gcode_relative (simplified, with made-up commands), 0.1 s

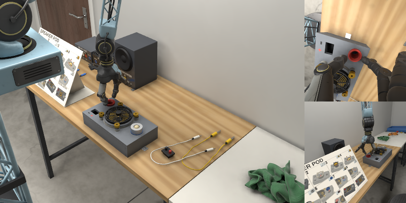R 486 159 111, 1 1 -100, 94 34 2, 42, tips 0 -36 180, 30 122 159, 0 29 180, -30 122 159. Base. Camera -168 -977 996, 51 64 -58, 78 -62 0

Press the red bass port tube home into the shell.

G91 G1 X1.5 Y-16.2 Z10.0 A0.1 B0.0 C-0.5 S59.1
M100 (thumb) 0.0 12.1 -2.5
